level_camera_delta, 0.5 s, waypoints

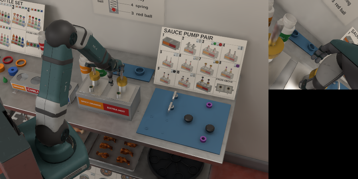R -126 1183 1245, 0 100 0, 42 0 91, 62, tips 16 8 124, 21 85 125, 4 85 125. Base. Camera 1350, -2 71 70, 100 3 0

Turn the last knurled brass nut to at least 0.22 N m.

R553499456501517500499t500500500i500499500m500499500 B500500500
